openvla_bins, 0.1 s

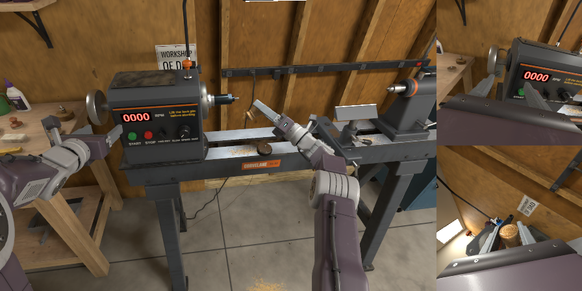R 147 -142 843, -69 -63 35, 36 12 92, 43. L -328 -45 666, -2 -40 92, 100 -1 2, 76. Camera 612, 0 -76 -65

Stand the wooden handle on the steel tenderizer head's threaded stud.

129 134 129 134 140 111 77 147 134 130 127 134 133 177
